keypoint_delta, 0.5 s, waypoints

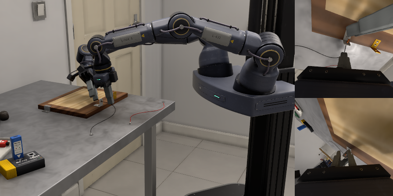R -217 469 1458, 24 59 -77, 34 70 63, 20. L -145 476 1417, 18 98 2, 27 -7 96, 0. Camera 1372, 0 31 95, 100 1 0

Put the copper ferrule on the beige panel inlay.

R501500500499500499499500499 L494499504501500500501500500
